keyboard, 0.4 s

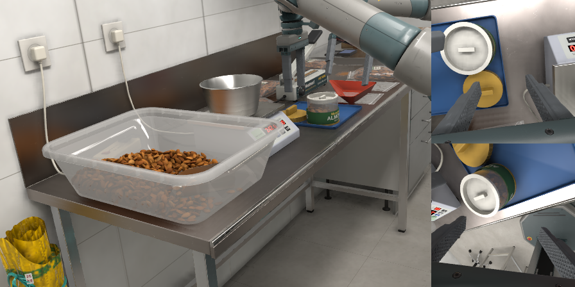R 395 363 1575, -26 85 -46, 90 39 20, 128. L 220 369 1550, 0 100 -1, -58 -1 -82, 79. Base. Camera 508, -3 33 94, 99 10 0

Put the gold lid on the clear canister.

R> d34 r6 w7 k10 e10 j3 L> d12 f16 w42
